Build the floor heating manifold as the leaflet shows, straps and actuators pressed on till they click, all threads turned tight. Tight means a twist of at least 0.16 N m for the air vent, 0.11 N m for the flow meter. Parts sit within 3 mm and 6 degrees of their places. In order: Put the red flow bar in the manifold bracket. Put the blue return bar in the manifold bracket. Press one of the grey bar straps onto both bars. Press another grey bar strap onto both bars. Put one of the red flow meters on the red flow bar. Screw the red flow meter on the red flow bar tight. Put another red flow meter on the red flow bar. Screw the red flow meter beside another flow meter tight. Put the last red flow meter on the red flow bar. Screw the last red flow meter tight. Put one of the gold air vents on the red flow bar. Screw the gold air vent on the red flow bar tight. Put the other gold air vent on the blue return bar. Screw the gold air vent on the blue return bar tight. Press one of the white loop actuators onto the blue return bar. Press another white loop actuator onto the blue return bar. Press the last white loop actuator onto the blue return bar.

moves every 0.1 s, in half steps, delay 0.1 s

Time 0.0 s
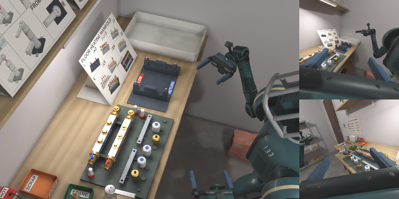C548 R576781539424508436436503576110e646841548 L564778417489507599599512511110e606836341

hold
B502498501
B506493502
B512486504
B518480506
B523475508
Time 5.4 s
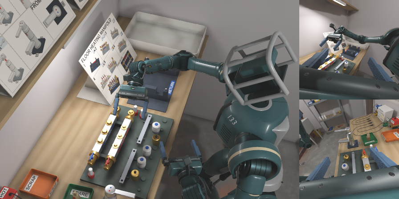C548 R491803493485547413403508521110e554799586 L538778447481507598598512518110e587836374

R477546512518506502500e492466503
R476542516518506500500e494468503
R478536518516506500500e494472501
R480530518514506501500e496478502
R484526518512504503500e496478502
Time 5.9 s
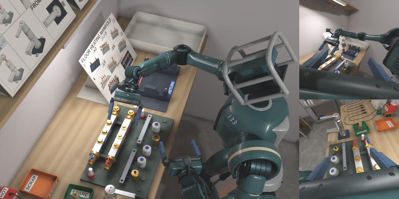C548 R484814497481561423404503527110e552791587 L538778447481507598598512518110e587835375

R486520517510504501500e498482502
R489514513508502501500e498488500
R493510507506502501500e498492500
R498506504e502498502
Re502498502
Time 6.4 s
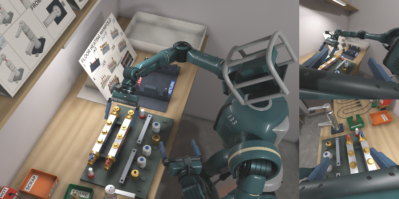C548 R481819500478566428404500530110e551788587 L538778447481507598598512518110e587836374

hold
R500500500
hold
R500502500 L500502500
R500512500e500514500 L500512500e500512500
R500528500e500528500 L500528500e498528500
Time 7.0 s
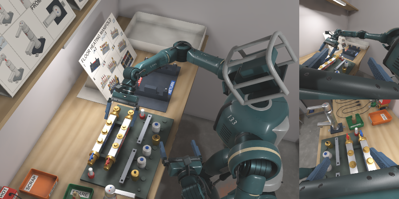C548 R482820500478566428404500530110e552789587 L538779447481507598598512518110e587837375

R500536500e500536500 L500534500e498536498
R500530500e500532500 L500530500e498530498
R500516500 L500516500e498518500
hold
hold
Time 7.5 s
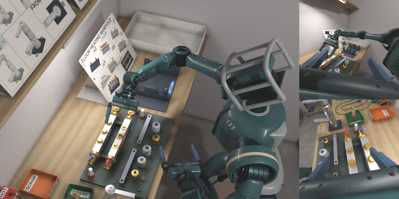C548 R482826500478566428404500530110e551796587 L538785447481507598598512518110e587843374

R500500500
hold
R500502500500500500460
R500510500500500500460
R500522498500500500460
R500530498500500500460
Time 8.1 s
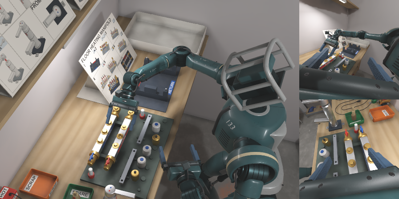C548 R482828500478566428404500530091e552797587 L538785447481507598598512518110e587843374

R502532498
R502530498
R500530498498500498500
R500530498
R502532498
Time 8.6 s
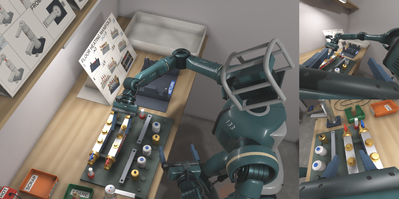C548 R482836500478566428404501530056e552801586 L538785447481507598598512518110e587843374

R502538498
R500546500
R500546500
R500536500
R500520500
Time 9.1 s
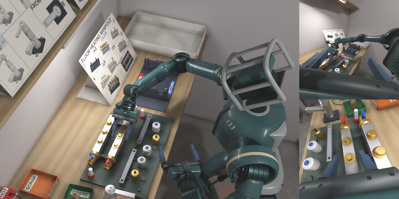C548 R482848499479566428404501530056e553806585 L538785447481507598598512518110e587843374

R500508500
hold
R500500500500500500460
R500500500500500500460
R500500500500500500460
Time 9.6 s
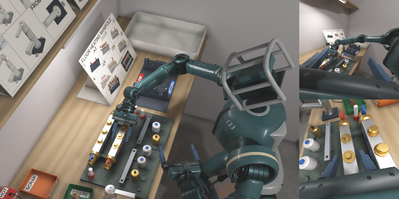C548 R482849499478566428404501530050e553807585 L538785447481507598598512518110e587843374

R500500500500500500460
R500500500500500500463
hold
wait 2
R500474502
R502446504
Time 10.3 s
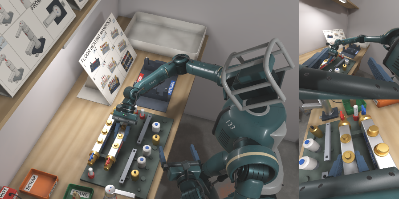C548 R482849499479566428405501530034e553806585 L538785447481507598598512518110e587843375

R503412514
R509402531
R513410554498498502500
R519426570
R521444585
